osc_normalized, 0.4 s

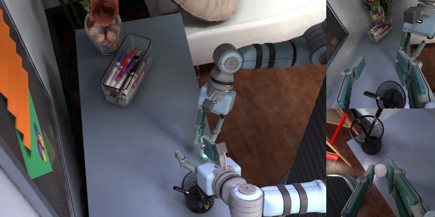R 484 -101 788, 33 45 -83, 81 -59 0, 23. L 530 -14 892, 30 -82 -48, -95 -22 -22, 64. Camera 619 504 1894, -3 -55 -84, -99 16 -7

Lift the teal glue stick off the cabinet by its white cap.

[-0.003, -0.003, 0.134, 0.000, 0.000, 0.000, 1.00, 0.000, 0.000, 0.000, 0.000, 0.000, 0.000, -0.06]
